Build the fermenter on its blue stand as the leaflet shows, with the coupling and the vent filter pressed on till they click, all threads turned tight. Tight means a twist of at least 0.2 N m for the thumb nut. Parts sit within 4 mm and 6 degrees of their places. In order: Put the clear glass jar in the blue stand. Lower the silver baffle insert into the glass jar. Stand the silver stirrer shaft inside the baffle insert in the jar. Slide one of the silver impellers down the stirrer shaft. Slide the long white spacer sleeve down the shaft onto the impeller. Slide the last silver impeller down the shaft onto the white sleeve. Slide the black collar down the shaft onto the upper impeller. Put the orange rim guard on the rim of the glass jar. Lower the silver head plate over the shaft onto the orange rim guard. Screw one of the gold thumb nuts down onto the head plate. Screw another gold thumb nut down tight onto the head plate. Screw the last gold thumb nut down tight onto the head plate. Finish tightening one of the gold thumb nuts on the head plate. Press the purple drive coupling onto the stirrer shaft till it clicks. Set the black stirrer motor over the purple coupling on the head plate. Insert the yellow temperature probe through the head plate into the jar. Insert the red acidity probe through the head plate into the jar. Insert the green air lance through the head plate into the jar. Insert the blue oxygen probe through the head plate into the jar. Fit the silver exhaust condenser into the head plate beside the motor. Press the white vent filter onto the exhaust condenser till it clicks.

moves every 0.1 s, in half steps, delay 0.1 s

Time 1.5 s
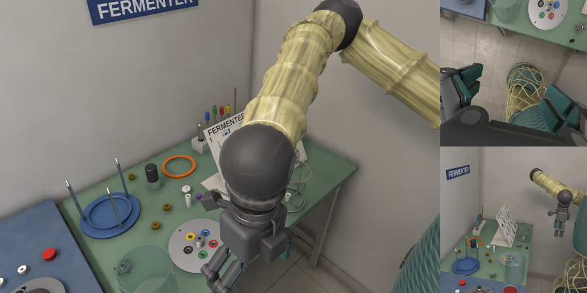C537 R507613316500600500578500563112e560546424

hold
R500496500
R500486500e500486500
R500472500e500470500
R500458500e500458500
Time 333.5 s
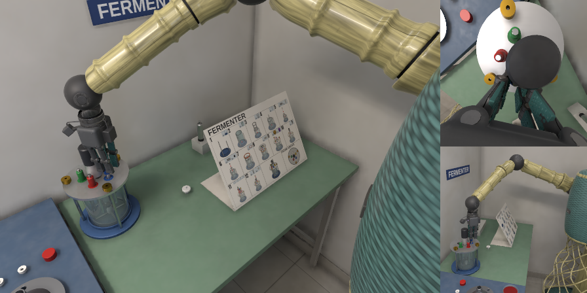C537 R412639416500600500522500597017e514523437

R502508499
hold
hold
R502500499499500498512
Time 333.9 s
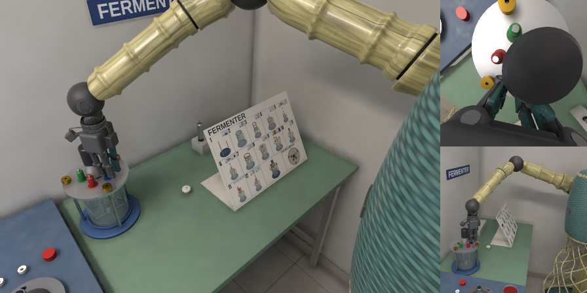C537 R412643416500600500522500597017e514525437

hold
hold
hold
R500494500
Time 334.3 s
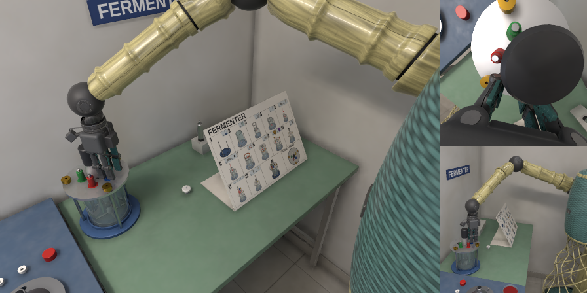C537 R412643416501600500522500597029e514525437

R500476500
R500452500
R504418503500502500500e522456504
R505394506e530446507
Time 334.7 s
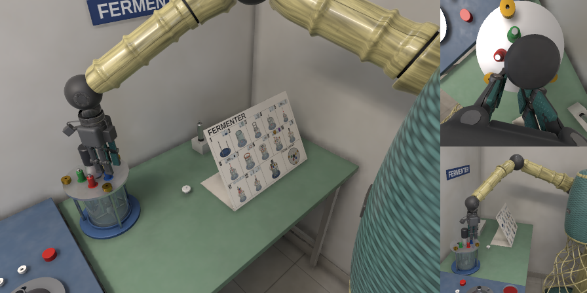C537 R412638416501600500522500597029e515522437

R509390513500502500500e535442507
R514404520500504500500e533450508
R522436534500508500500e536464518
R531470552500510500504e536480527
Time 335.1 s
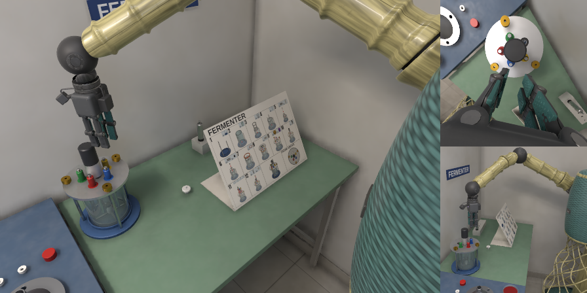C537 R414614420500600500525500597029e522510439

R544506574499512498500e539494538
R555528591499516498505e546504551
R561544599500520500500e550510555
R566550605500520500500e552514554
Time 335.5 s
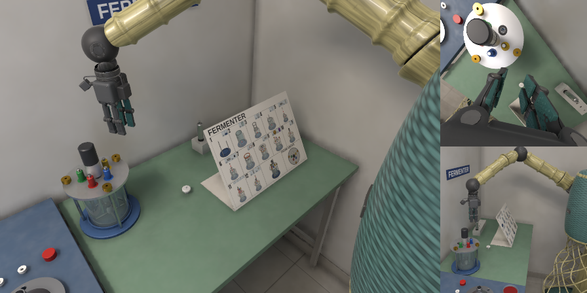C537 R424616436501600500535500594035e531508447

R566548605500520500500e550516551
R564546605500520500504e549518549
R564548605502520499500e547522548
R565550606502520499500e547524546
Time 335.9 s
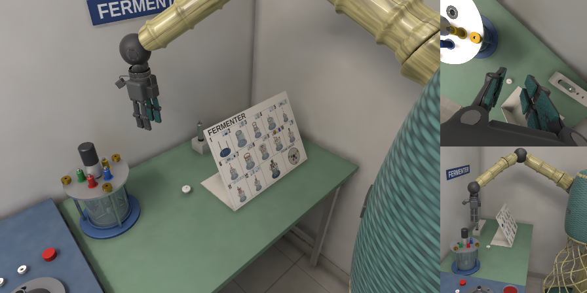C537 R438627459500600499549500587039e542511458

R566548605500520500500e546524542
R565548604500520500503e545528540
R566548605502520499500e544530538
R566550604502518499500e543534537
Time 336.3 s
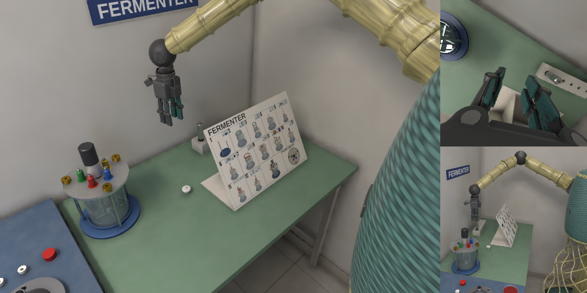C537 R452638482500600499562500579042e553517468

R563548603500518500500e542536535
R562546601500520500504e539538532
R555540587502518499500e530532525
R543530568502514499500
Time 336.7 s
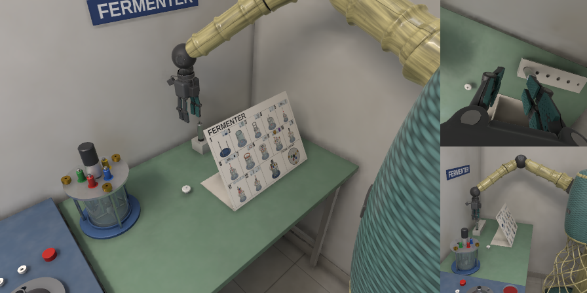C537 R466648504501600499572500569046e562525476

R526518543
R513510522500504500500
R504502509
R503500501
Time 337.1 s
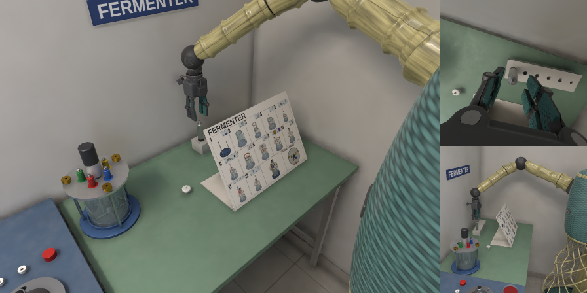C537 R471652513501600499576500565046e565529479

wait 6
R499498498
hold
hold
hold
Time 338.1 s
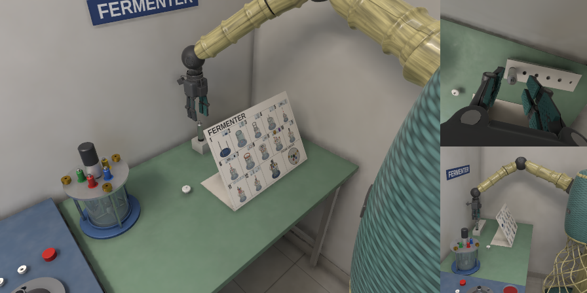C537 R471652513501600499576500565046e566529479

R497520499
R495540498502500499494
R495554498
R497554499501500502495e489536505
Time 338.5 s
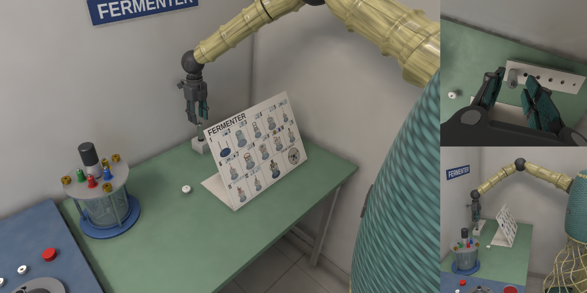C537 R470658513501600499576499565040e563532479

R502546499
R502532499
R499514498500500500500
hold
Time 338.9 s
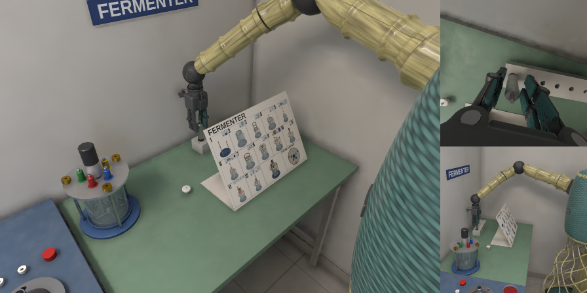C537 R470666513500600499576500565038e561538479

hold
R502498499500500500462
hold
hold
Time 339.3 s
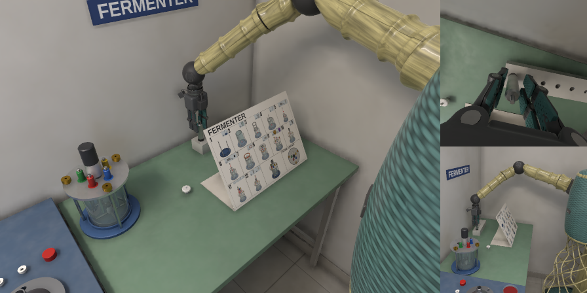C537 R470667513501600499576500565026e561538479

hold
hold
hold
R499478498
R499456498
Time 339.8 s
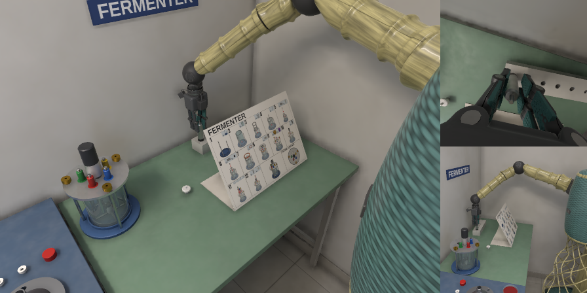C537 R470667513501600499576500565024e561538479

R495438494
R488432486e511464495
R471430470e498460487
R452430450e480458479
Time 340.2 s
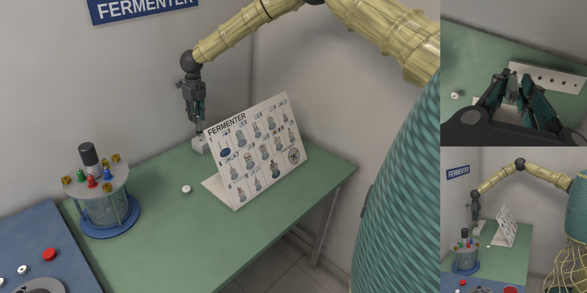C537 R469654511500600500576500565024e563531478

R434430430e462460470
R424430420e455462464
R421434414e451464460
R422434416e450466458
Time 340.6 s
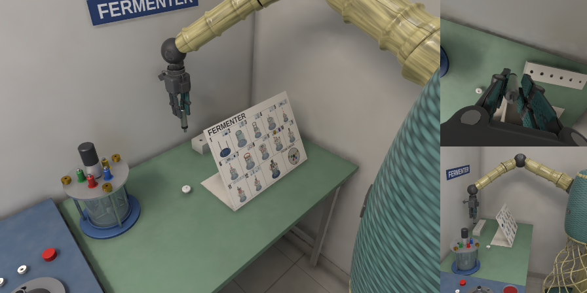C537 R456641499501600500576500565024e556522472

R422434416e449470456
R420432417e450470454
R420434417e449474452
R422434416e448476450
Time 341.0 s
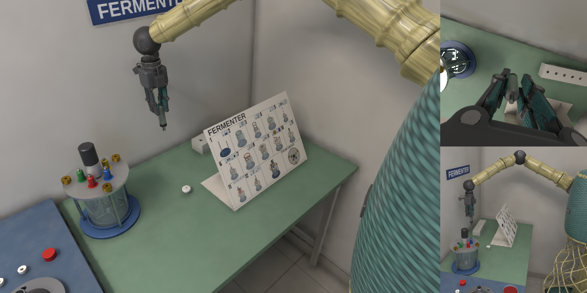C537 R440627481501600500576499565024e545515463

R425436417e450480449
R422434416e448482446
R423434418e446486442
R422434416e445490440
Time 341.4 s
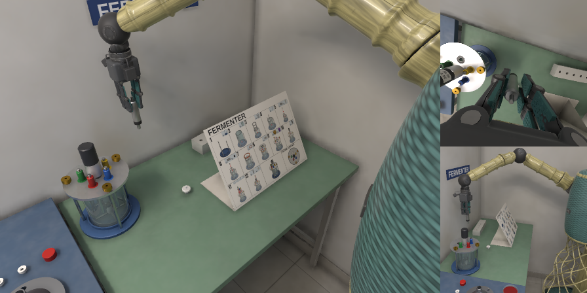C537 R421611461501600499576499565024e534511451

R422434416e446494438
R423434418e447496435
R424438420e444504434
R426448421
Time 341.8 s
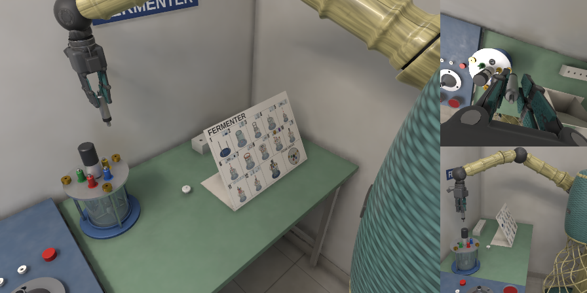C537 R404597443501600499576499565024e522510438

R437472433
R452500448501498502500
R469534469
R483564484
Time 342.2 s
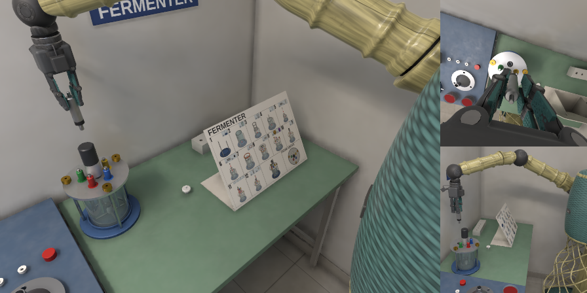C537 R392593430501600500575499566024e510513425

R494596492e484548508
R497610499
R501606502
R500582500
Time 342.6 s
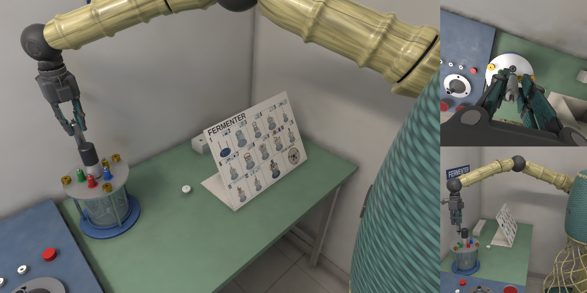C537 R390611428501600500575499566024e506523424

R501552497
R502528499
hold
R502502499
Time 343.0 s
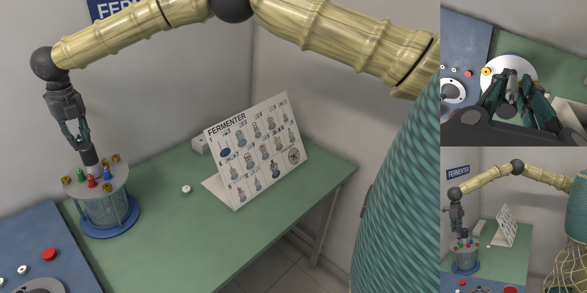C537 R390625428501600500575500566024e504529425

hold
hold
R499510498
R499522498498500501500
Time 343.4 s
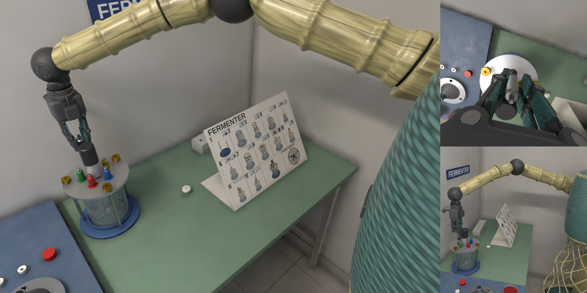C537 R390625428501600500575500566024e504529425

R500526500
R500520500e502514508
hold
R502502499
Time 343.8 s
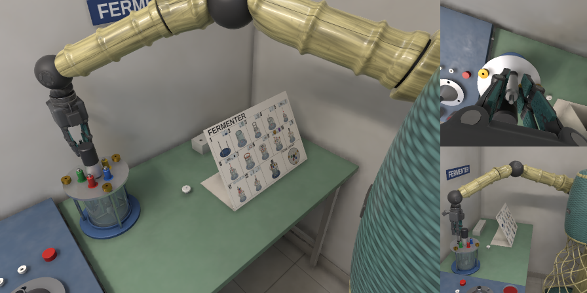C537 R390630428500600499575500566024e504532425

hold
hold
hold
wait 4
R502506499
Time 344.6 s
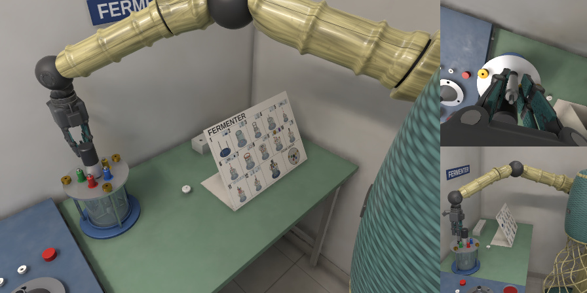C537 R390630428500600499575500566024e504532426

R502514499
R500518500
R500514500
R502508499
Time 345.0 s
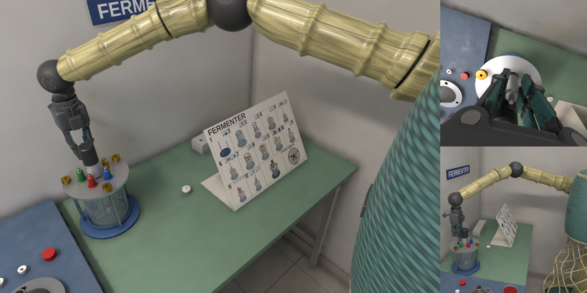C537 R390633428500600499575501566024e503534426

hold
hold
hold
R500502500500500500512
hold
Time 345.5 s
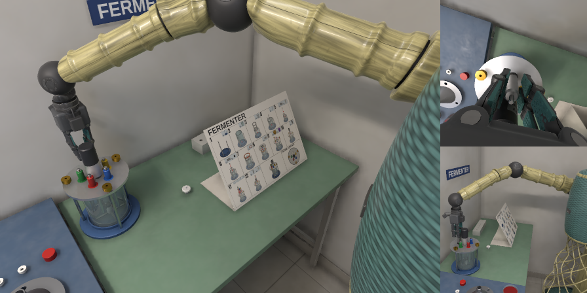C537 R390634428500600499575501566024e503534426

hold
hold
R500488500
R502466499
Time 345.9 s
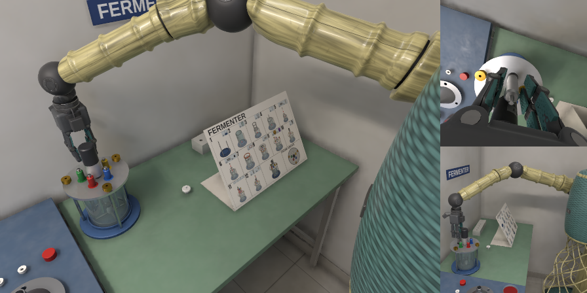C537 R390634428500600499575501566037e503534426

R504440498
R506416499
R515412504e523448511
R531426509
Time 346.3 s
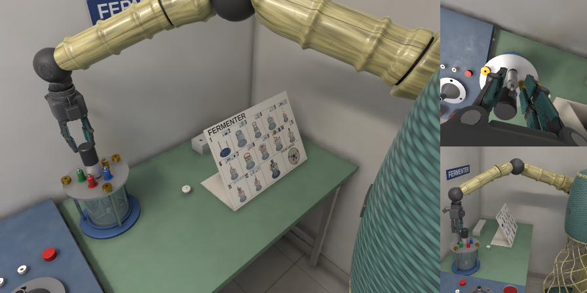C537 R391623428500600499575501566037e505527426

R555454515499500498504
R581476522
R592504523499500498505
R588530523e559466551
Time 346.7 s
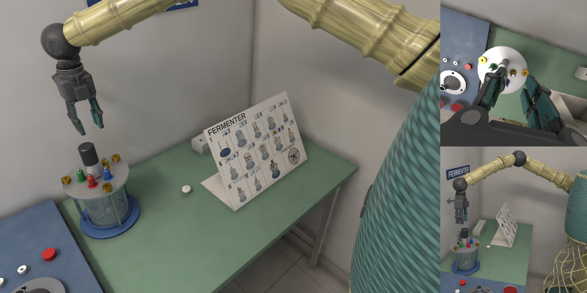C537 R402612431500600499576500566041e516513433

R580560520e547490548
R574586519e535506543
R572600520500500500504e525514537
R572602520e520520535
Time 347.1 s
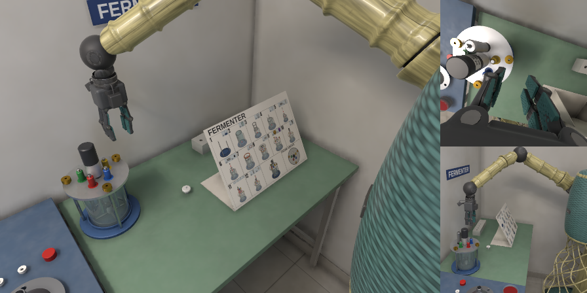C537 R420623436500600499575500566043e526509443

R573602517e516524532
R572602518499500498500e513528529
R572602518499500498504e510532529
R572602518e509534527
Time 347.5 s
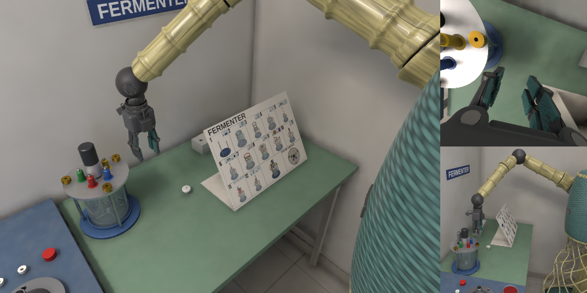C537 R434643440500600499576501565047e530514450

R572602518e507536523
R570600519e504536521
R564588517502500499503e502534517
R554574513
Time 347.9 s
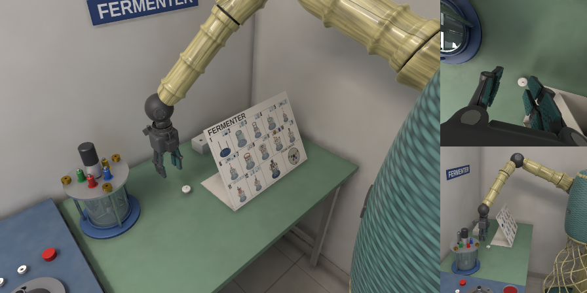C537 R451668444500600499576501565051e532521455

R538552508
R522532504
R510514502
hold
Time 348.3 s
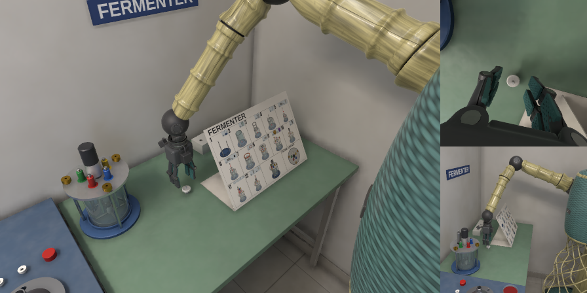C537 R460680446501600499576500565054e532526457

hold
hold
hold
R500522500500500500496
R500544500500500500490
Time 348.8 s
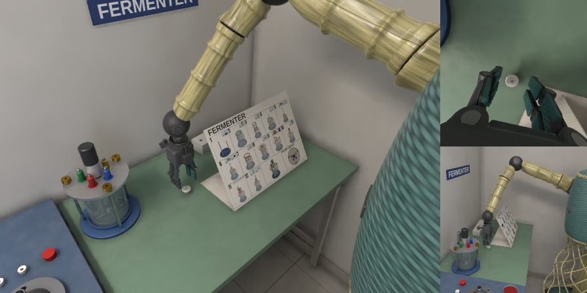C537 R461681447501600500576500565054e531527457

R500550500e486540503
R497538499
R500520500
hold
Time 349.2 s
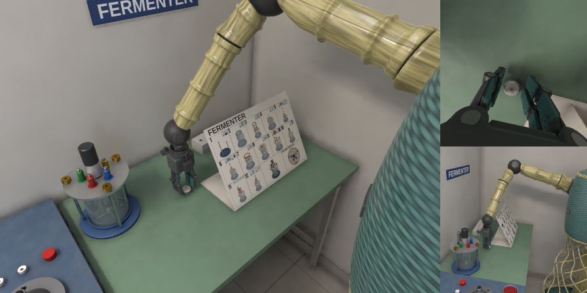C537 R460690447501600499576500565044e528534457

hold
R501498497500500500460
R499500498500500500460
R500500500500500500462
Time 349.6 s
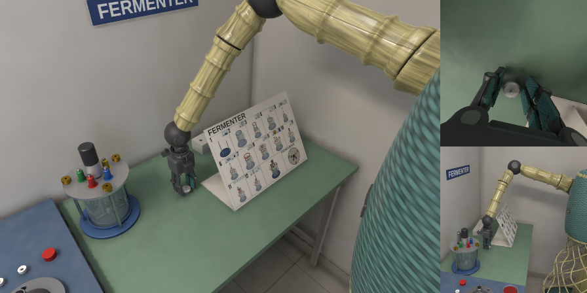C537 R460691447501600499576500565038e528534457

hold
hold
hold
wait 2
R495478498
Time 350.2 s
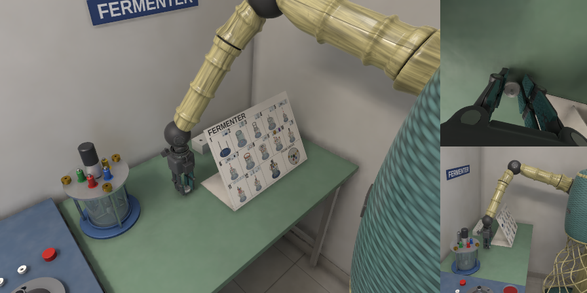C537 R460691447501600499576500565030e528534457

R487452496
R469424491e513456496
R454408485e512454492
R438398484e504456485
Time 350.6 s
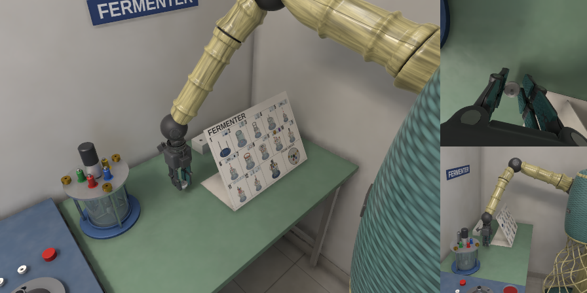C537 R457681446500600500576500565030e530528456

R430394481e499458480
R428392480e496462479
R428392480e495462476
R427392479e492468475
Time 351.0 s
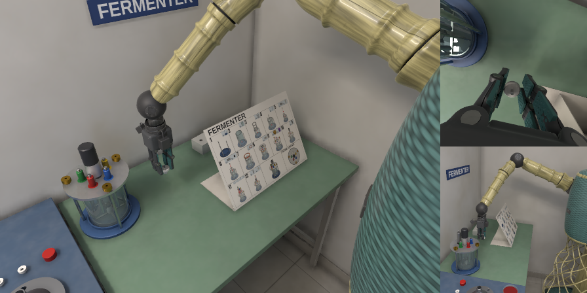C537 R443659442501600500576500565030e530519452

R425392480
R426394481
R425394480e483476466
R425394480e478484466
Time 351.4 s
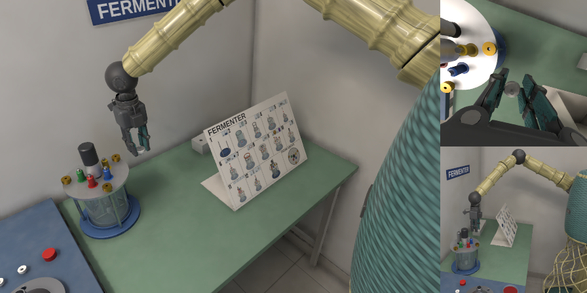C537 R427635438501600499576500566030e527512446

R423396480e471488461
R418412479e461500454
R411430475e450518449
R409462474e439540446
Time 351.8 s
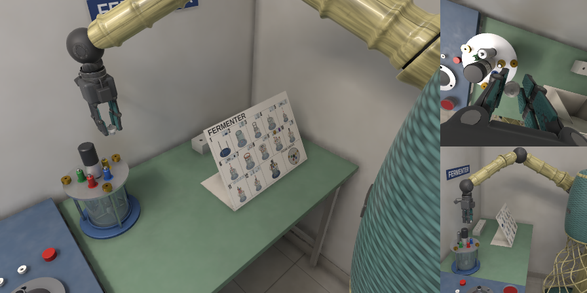C537 R413616434501600499576500565030e521510437

R412494477
R434526484
R460546491
R483544497
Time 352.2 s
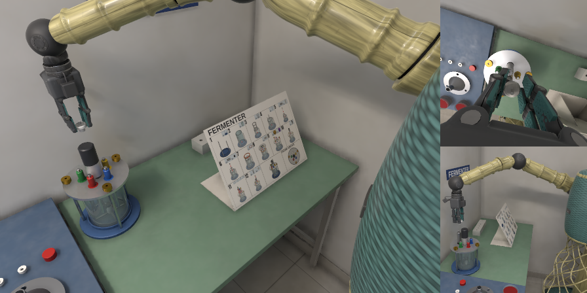C537 R393610429502600499575499566030e508521426

R496530500
R500514500
hold
hold
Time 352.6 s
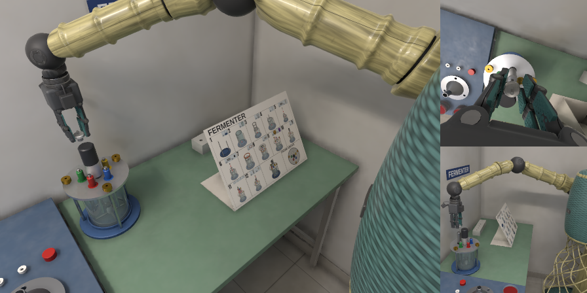C537 R390617429501600499576500566030e505525425

hold
R500510500
R500520500
R500524500
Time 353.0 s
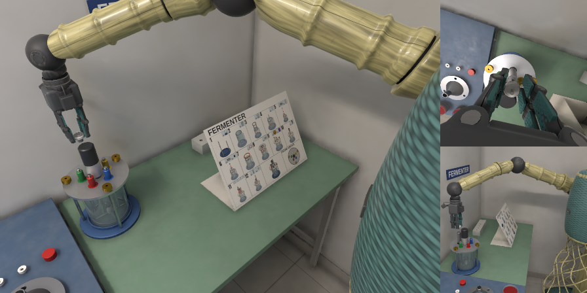C537 R390618428501600499576500566030e505526425

R500520500
R502518499
R502520499
R500518500
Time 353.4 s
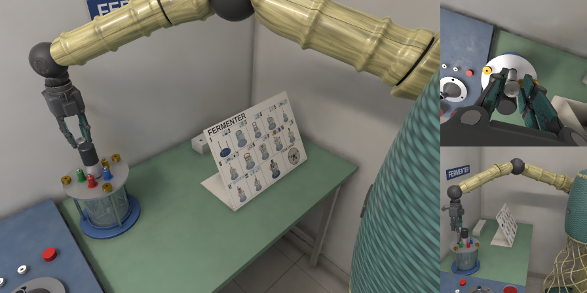C537 R390623428501600499576500566030e504528425

R499524498e497516504
R499530498e498520505
R500536500
R500538500500500500500
